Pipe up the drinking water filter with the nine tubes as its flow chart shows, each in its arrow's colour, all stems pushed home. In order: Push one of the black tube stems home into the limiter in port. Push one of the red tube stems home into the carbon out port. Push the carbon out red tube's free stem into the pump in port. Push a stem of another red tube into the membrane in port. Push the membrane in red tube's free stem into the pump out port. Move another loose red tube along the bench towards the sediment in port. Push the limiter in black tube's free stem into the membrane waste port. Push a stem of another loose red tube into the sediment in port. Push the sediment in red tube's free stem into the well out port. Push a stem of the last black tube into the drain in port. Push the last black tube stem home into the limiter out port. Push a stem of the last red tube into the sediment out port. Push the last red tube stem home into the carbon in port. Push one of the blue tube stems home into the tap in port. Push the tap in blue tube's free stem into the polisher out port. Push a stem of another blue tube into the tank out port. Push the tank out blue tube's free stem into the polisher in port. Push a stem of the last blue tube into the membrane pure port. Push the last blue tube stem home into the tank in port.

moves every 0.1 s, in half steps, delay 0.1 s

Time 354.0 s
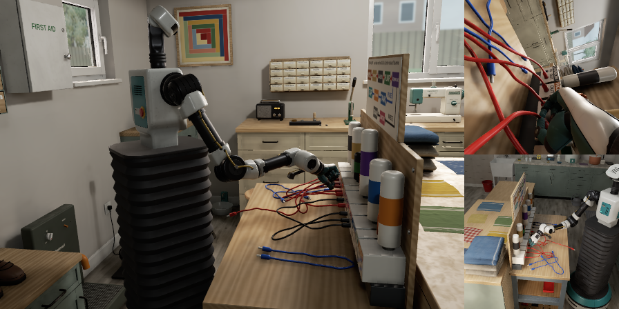C512 R604620645559580496534479592000t519538606i520550607m507545562r490544556l478542551e493583598

hold
R498494499t502522485i504481484m500500502r500499501l500499501
R497494500t500507494i501498495m500499507r500498505l501498505
R497492500t499493500i498513500m500499507r500499506l501497506
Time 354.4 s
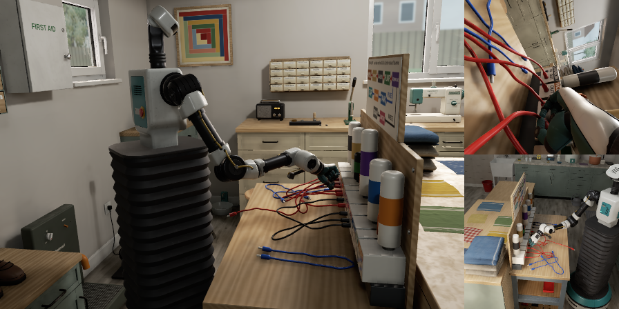C512 R604620645559580496534479592000t519538606i520550607m507545564r490543556l478541551e493583598

R496484502t499488502i498516501m500500506r500498508l501498506
R493472502t499487503i497516502m500500506
R492464503t499493500i499507501l500500503
R489462501t500499499i500501500
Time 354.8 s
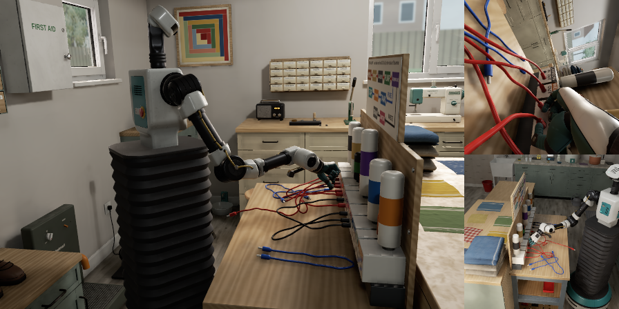C512 R603617645560580496534479592015t517526608i517568608m507544573r490540565l479539558e493583597

R476466501500498503500t500502499r500500501
R454478498500498506500
R426490495499496510500i500499500
R400502491500494513500
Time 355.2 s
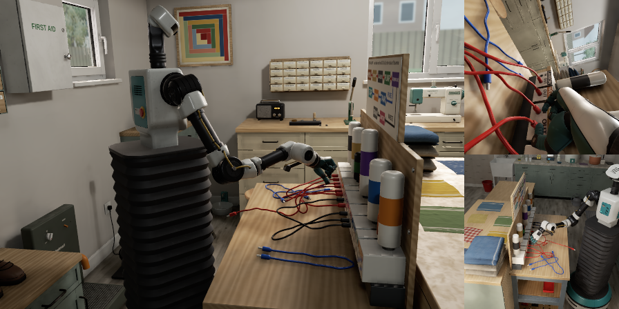C512 R598612645558581497534480592014t517527607i518567608m507544574r490540566l479539560e491583594

R381510488499494517500
R371516488499494520500
R370520486499494520500
R370522486499494520500
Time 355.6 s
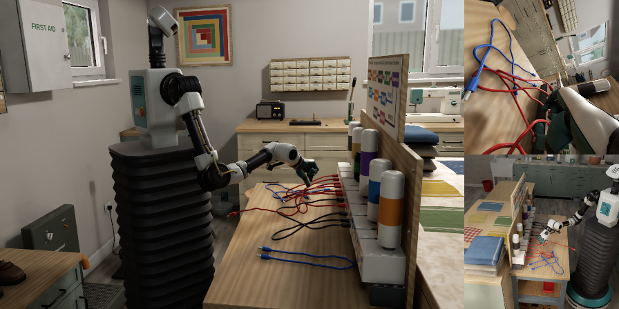C512 R576615642549587498532484593013t517527607i517567608m507544574r490540566l479539560e479586584

R371524488499494520500
R371526488500494521500
R371526488500494521500
R371526488499494523500
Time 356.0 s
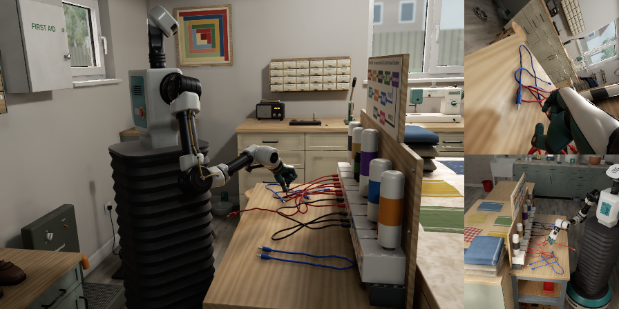C512 R551620639538593499531488595013t517527607i517567608m507544574r490540566l479539560e463586575

R371528488497494521500
R374528487497496521500
R381528488499496520500
R388524489499496520500
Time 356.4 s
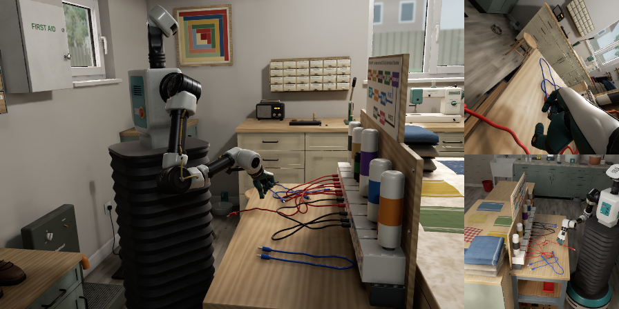C512 R526625636525597499529493596013t517527607i517567608m507544574r490540566l479539560e445584570

R404522492499496517500
R420518492498498514500
R437516494499498510500
R454510498499498507500
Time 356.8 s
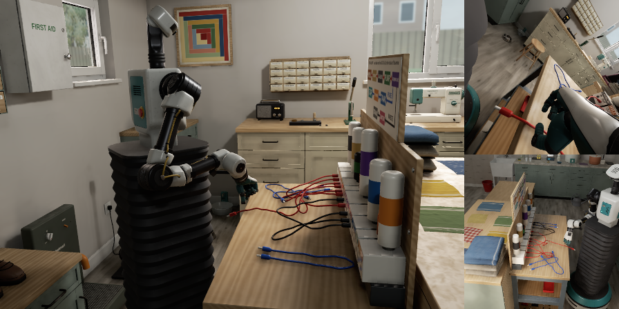C512 R508630634515599499527497596013t517527607i517567608m507544574r490540566l479539560e430580571

R474504499
R490500502
hold
hold
hold
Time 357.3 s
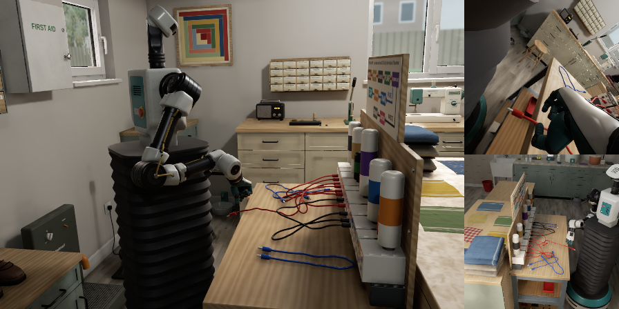C512 R503631633513599499527498596013t517527607i517567608m507544574r490540566l479539560e424579572

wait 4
R499508504503494503500t500501499i500498499
R495518506509488505500t500504498i500495498m500500498r500500498l500500498
R491532508513482506500t500501499i500498499m499500500r499500500l501500500
R488540508513480506500t500500501i500501501m500500501l500500501
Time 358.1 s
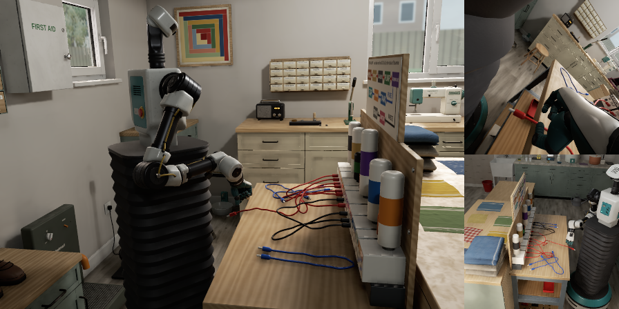C512 R502633634511599503522495597009t517530605i518563607m507544573r490540565l479539559e426578569

R489542507510482506500r500500501l500500501
R492536506509488505500
R493530505506492502500
R495524503
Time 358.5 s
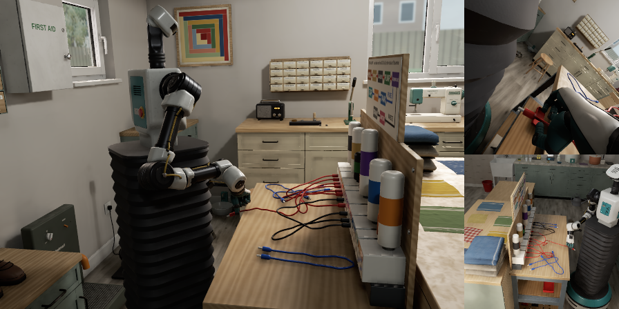C512 R500641635507599511512489599011t517529607i518565608m507544574r490540566l478539560e432578564

R497514503
hold
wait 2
Rt500505500i500495500
hold
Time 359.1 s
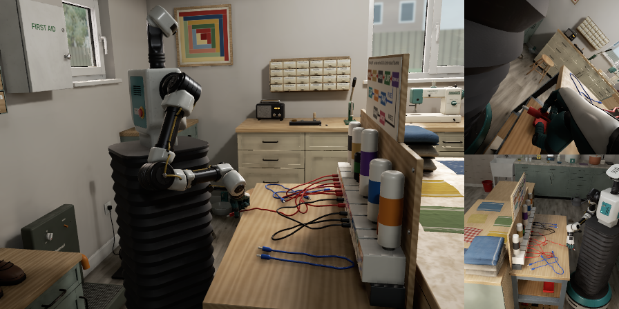C512 R500644635507599511511488599011t517529607i518565608m507544574r490540566l479539560e432578565

Ri500495500
Ri501495500
Rt500501500i501495500
Rt500502500i501495500
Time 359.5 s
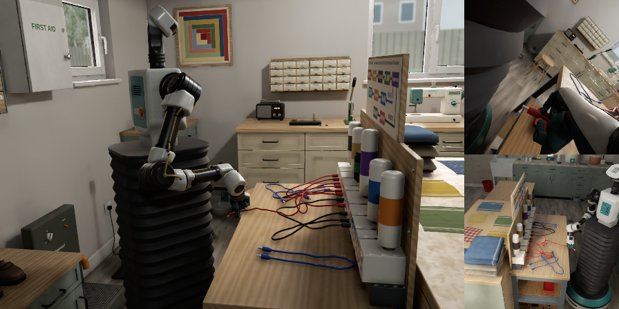C512 R500644635507599511511488599003t517534607i518559608m507544574r490540566l479539560e432578565

Rt500503500i500495500
Rt500503499i500495499
Rt500504499i500500499
Rt500501499
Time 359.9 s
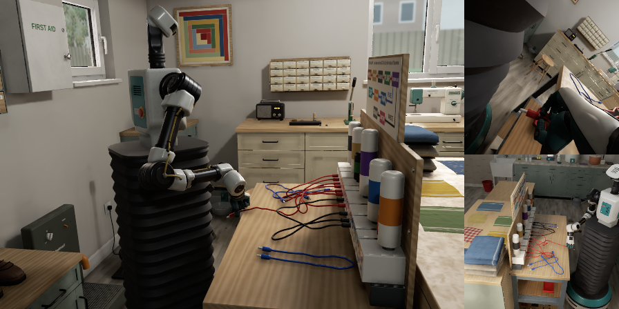C512 R500644635507599511511488599000t517535607i519554609m507544574r490540566l479539560e432578565

Rt501507495i502491495m500500498r500500499l500500499
Rt502513492i503485491m500500497r500500497l501500497
Rm500500497
Rm500500497r500500497l501501497
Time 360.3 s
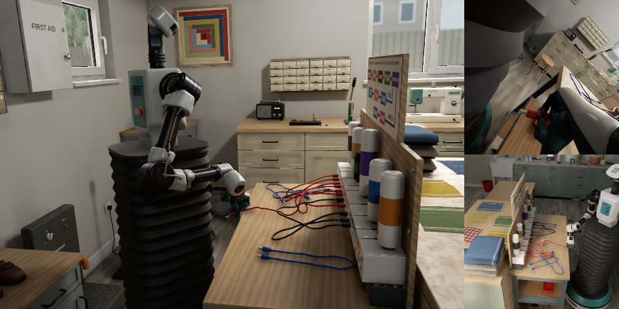C512 R500644635507599511511488599000t518537606i520553607m507544573r490540565l479539558e432578565

Rt501512493m500500497r500500497l501501497
Rm500500497r500500497
Rt501513493i502487492m500500497r500500497l500500498
Ri503486492m500500497r500500497l500500498
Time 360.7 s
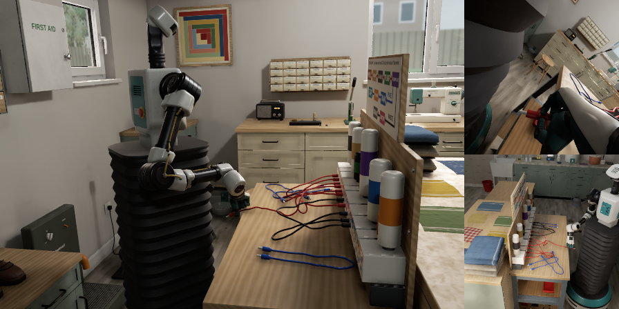C512 R500644635507599511511488599000t518537606i519553607m507544569r490540561l479540555e432578565

Rt502514492i503486491m500500497l500500498
Rt502515491i503485490m500500497r500501498l500501498
R506488502499500502500t502516491m500500497
R516470500499502504500i504484490m500501498
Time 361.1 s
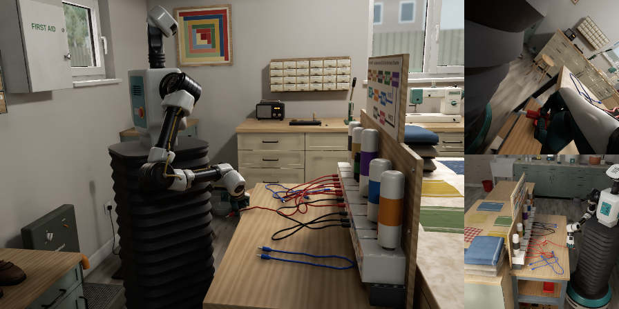C512 R500644635507599511511488599000t518537606i519553607m507544565r490540558l479540552e432578565

R535446496498508509500t502517490i504484489r499501499l500501499
R557428491494514516500
R572424490490526521500t502519488i504482487r500501499
R577430490485542524500t503521486i505480485r500502499
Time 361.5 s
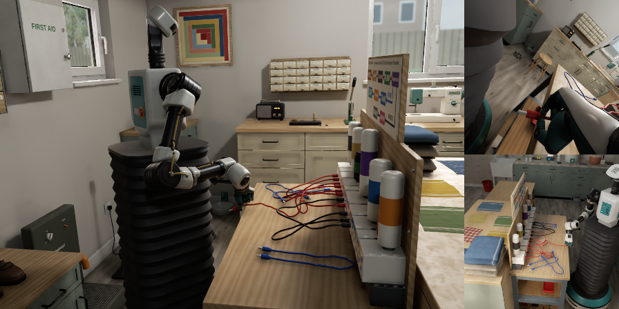C512 R505636634502600510516490598000t518537606i519552607m507545563r490542557l478541551e440576559

R567444492481554523500t503524484i505478483
R558454494479560522500t504526481i506477480
R548466496480560520500i506476480
R542472497483560520500
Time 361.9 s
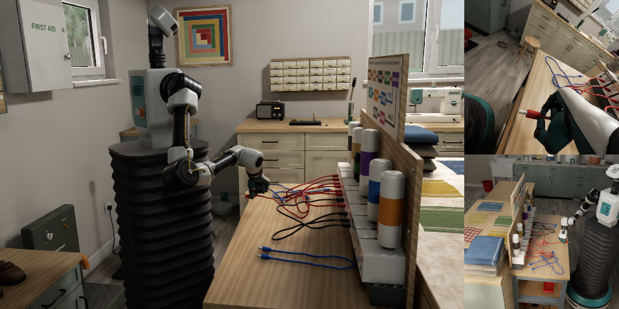C512 R518624631488599500546505589000t518537606i519552607m507545563r490543556l478542551e454577557

R541474495487562518500
R539472491490564515500
R536470486492564512500
R534468482498564509500
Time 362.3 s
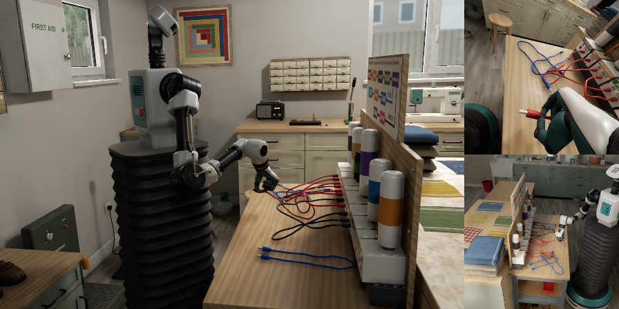C512 R525619630476597499575520563000t518538606i519552607m507545563r490543556l478542551e458582565

R534466479500566503500
R532466478501566498500
R531466476501566496500
R529466475502564494500
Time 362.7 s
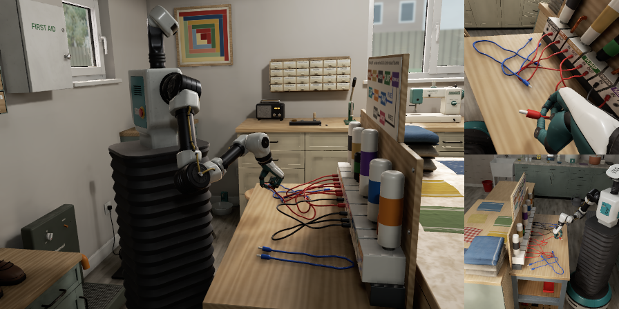C512 R532613626474596510594523526000t518538606i519552607m507545563r490543556l478542551e462581564

R529466472501564490500
R527466471499564489500
R525466474498560487500
R524468475496556489500
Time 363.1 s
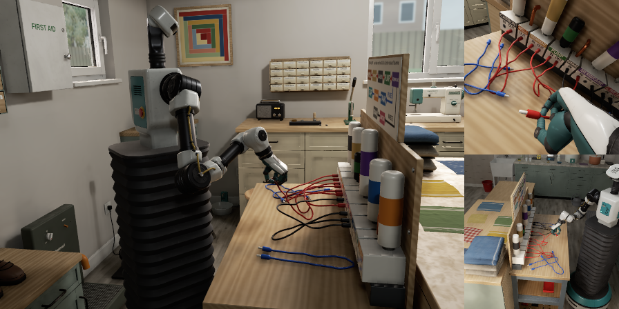C512 R538607621486597520597518485000t518538606i519552607m507545563r490543556l478542551e462582565

R520472480495548490500
R516478485494538492500
R511484491495526493500
hold
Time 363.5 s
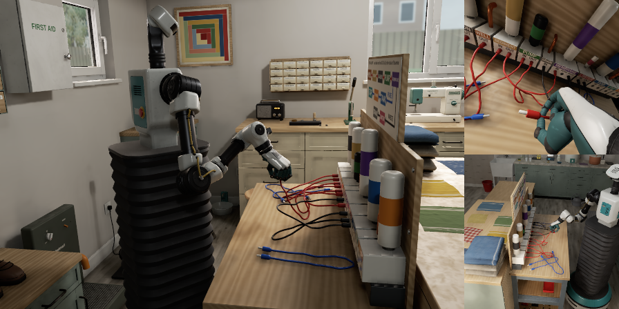C512 R542602616499598520588511454000t518538606i519552607m507545563r490543556l478542551e462586574

R501496498498504499500
hold
hold
hold
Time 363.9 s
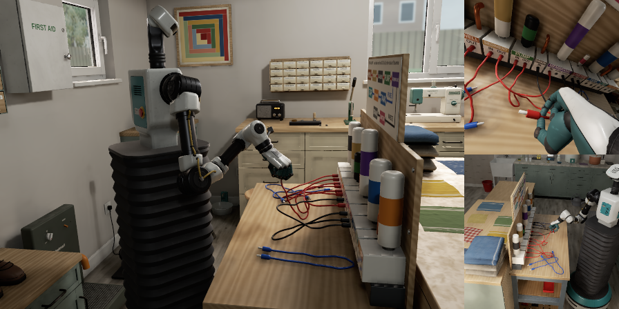C512 R543601615502598519585509449000t518538606i519552607m507545563r490543556l478542551e462587577

R499498504 B504504500
B510510500
B517517500
B524524500
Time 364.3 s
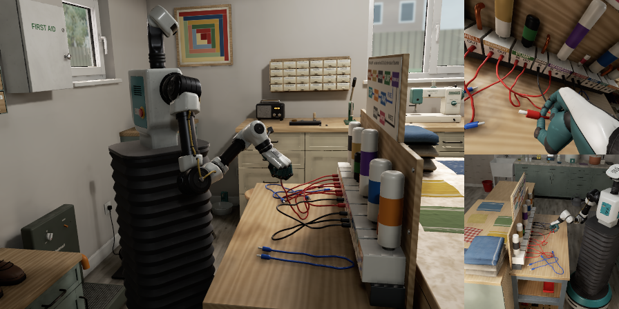C512 R543601616502598519585509449000t518538606i519552607m507545563r490543556l478542551e462587579

B531531500
B537537501
B542542501
B546546501
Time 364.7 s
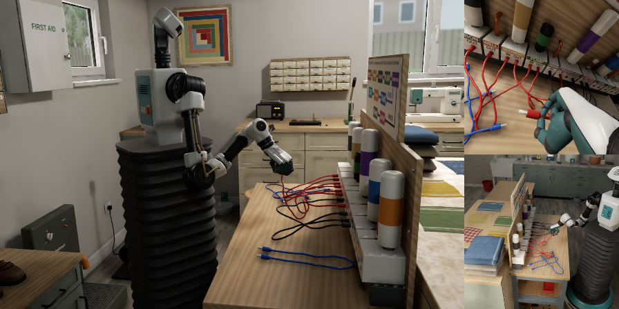C512 R547601634501598519585509449000t518538606i519552607m507545563r490543556l478542551e465588597

B548548500
B550550500
B551551500
B551550501
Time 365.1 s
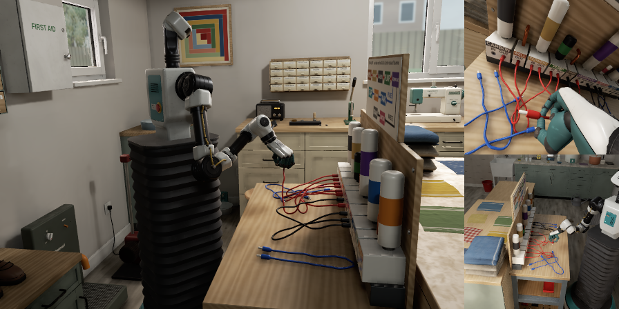C512 R552601661501598519586509449000t518538606i519552607m507545563r490543556l478542551e471587624

B550550501
B547547501
B544544500
B539538500
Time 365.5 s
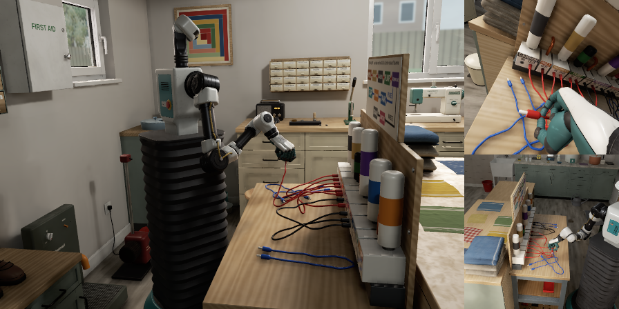C512 R558602690501598519586509449000t518538606i519552607m507545563r490543556l478542551e477587651

B534534500
B528528501
B522522500
B514514500
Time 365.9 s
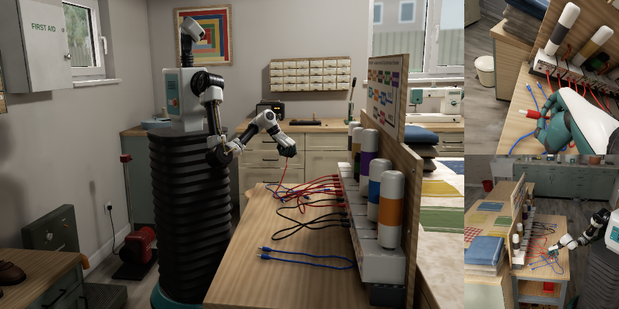C512 R562602711501598519586509449000t518538606i519552607m507545563r490543556l478542551e481587671

B507506500
hold
hold
hold
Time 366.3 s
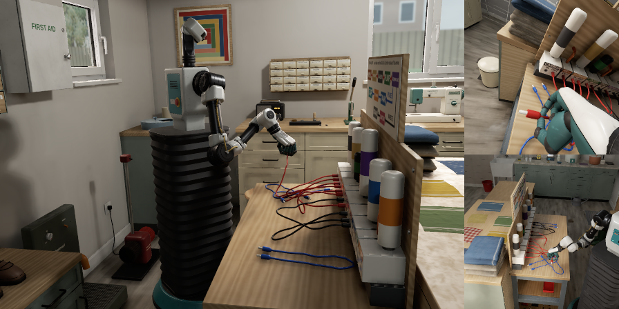C512 R563601716501598519586509449000t518538606i519552607m507545563r490543556l478542551e482587676

hold
hold
hold
hold
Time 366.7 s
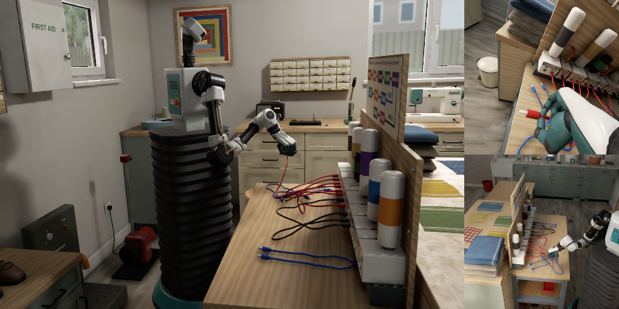C512 R563601715501598519586509449000t518538606i519552607m507545563r490543556l478542551e482587677

hold
hold
hold
hold
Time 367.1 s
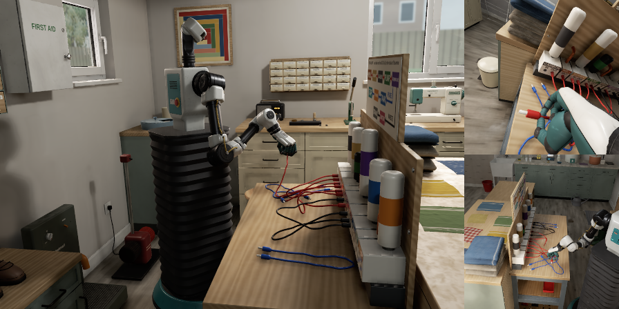C512 R563601715501598519586509449000t518538606i519552607m507545563r490543556l478542551e482587676

R510502498500510497500
R522510490500522494500
R538520480499536489500
R549524473497544485500t504526480
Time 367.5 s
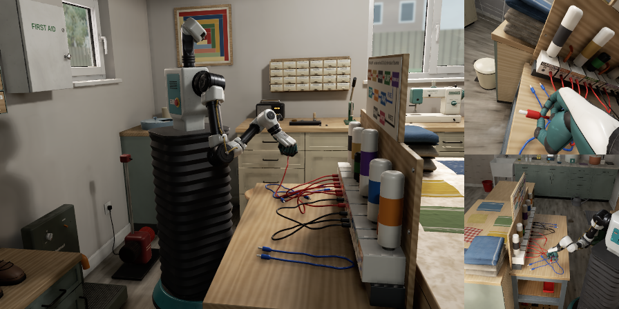C512 R565602714504598519583507444000t518538606i519552607m507545563r490543556l478542551e482587677

R560528470496552483500
R565532466494558482500
R567534465491560482500
R567534465490560481500
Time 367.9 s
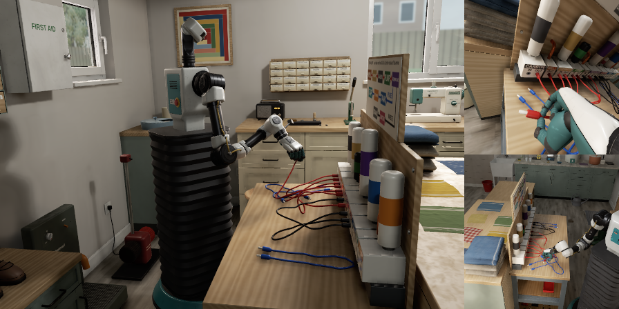C512 R577608708519597513561499420000t518538606i519552607m507545563r490543556l478542551e486589683

R567532465489560482500
R568532463487560484500
R561530468488554487500
R553526472488546490500
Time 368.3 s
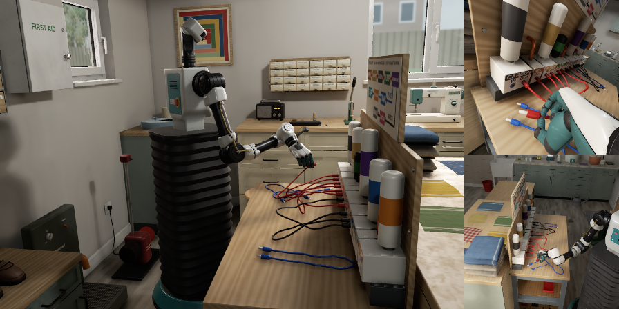C512 R592616699533594494520487403000t518538606i519552607m507545563r490543556l478542551e500588696

R542520478490538494500
R532514480491530495500
R523508485494522495500
R516506490495516496500
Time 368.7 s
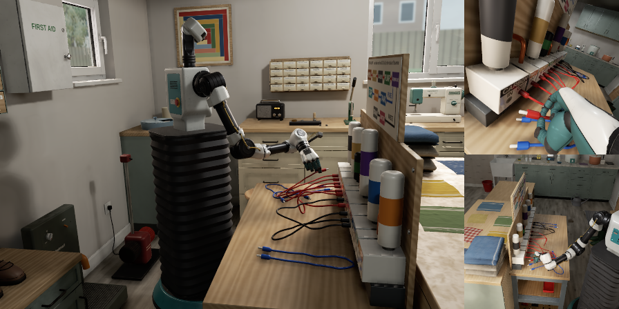C512 R599620695534592481497481402000t518538606i519552607m507545563r490543556l478542551e508586701

hold
hold
R497498500
hold
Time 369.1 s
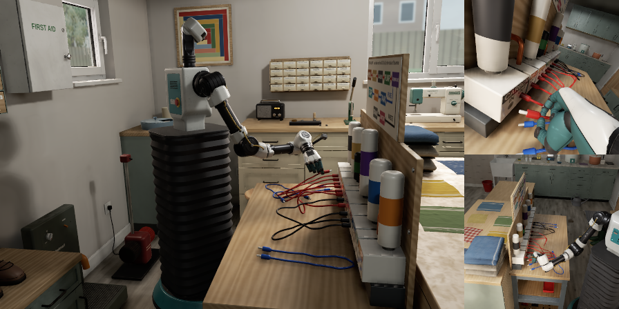C512 R602621693534591477490479403000t518538606i519552607m507545563r490543556l478542551e512584704

hold
hold
hold
R497494500
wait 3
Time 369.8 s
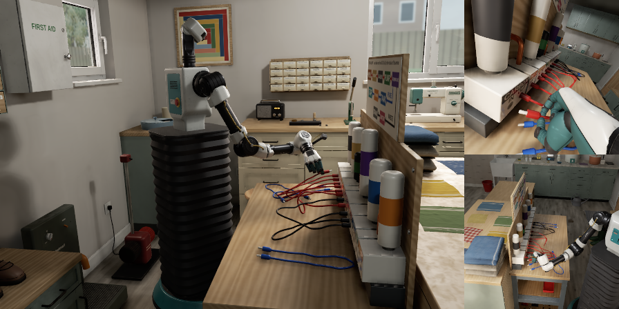C512 R602621693534591477490479403000t518538606i519552607m507545563r490543556l478542551e512584703

R499498504500510497500
R502498507500518494500
R507498511499524492500
R509498511498526490500
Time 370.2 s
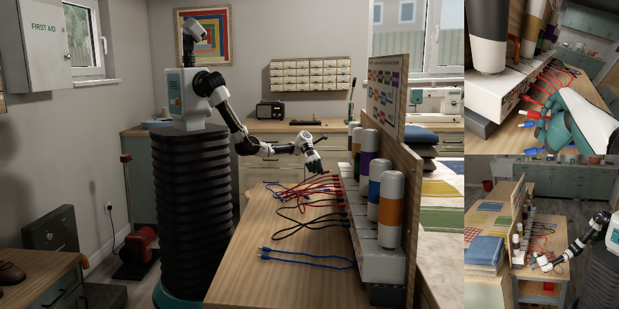C512 R602621694534591475483479404000t518538606i519552607m507545563r490543556l478542551e513583705

R512500508498524493500
R513498506498518496500
R509496502500510497500
hold
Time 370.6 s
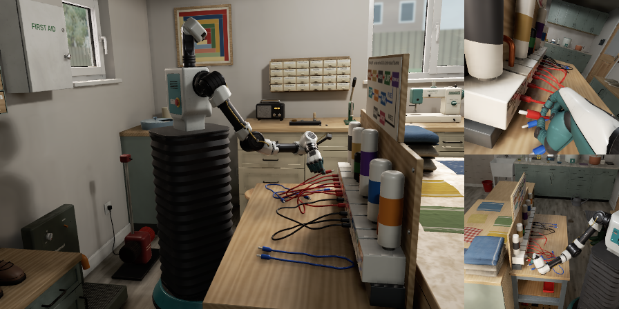C512 R605621695534589469469479407000t518538606i519552607m507545563r490543556l478542551e519580711

hold
R497496500
hold
R500496500
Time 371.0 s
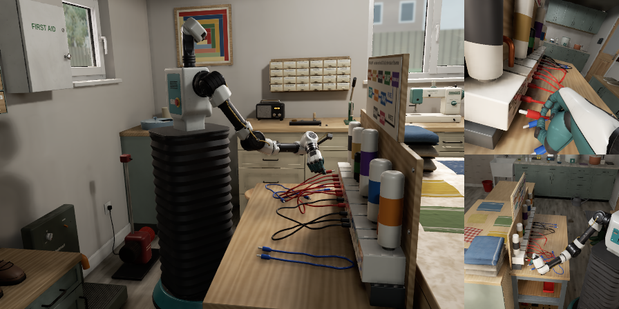C512 R605621695534589469468480408000t518538606i519553607m507545563r490543556l478542551e520579712

R503496500498500499500
R507496501
R508496499
R511494499
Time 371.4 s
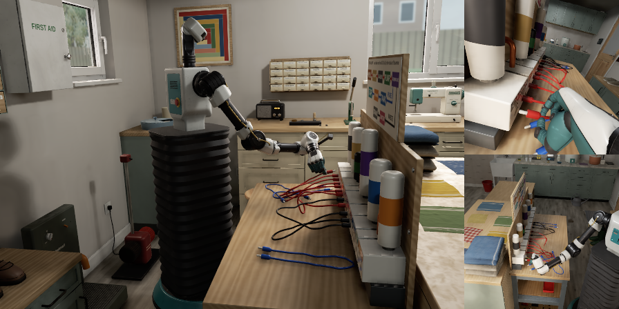C512 R606621695534588468467479408000t518538606i519552607m507545563r490543556l478542551e521579712

R513494498
R508496499
R503496500
hold
